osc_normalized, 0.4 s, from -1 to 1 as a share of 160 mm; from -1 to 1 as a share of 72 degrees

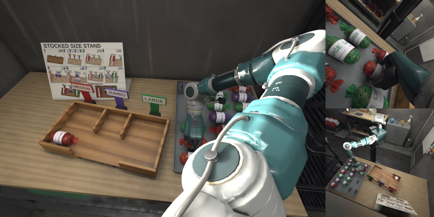R 186 -439 862, -1 -1 -100, -52 85 0, 32, tips 15 13 125, 14 78 125, 6 44 70, -10 40 62, -21 39 56. Base. Head -55 48. Camera 96 -71 1472, 38 -54 -75, -82 -57 0

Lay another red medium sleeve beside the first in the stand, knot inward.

[0.006, 0.001, 0.118, 0.001, 0.001, -0.007, 0.63, 0.000, 0.000, 0.000, 0.000, 0.000, 0.000, 0.000, 0.000, -0.021, 0.001, -0.001, -0.014, -0.005, 0.004, -0.014, 0.000, 0.000, 0.000, 0.000, 0.000]
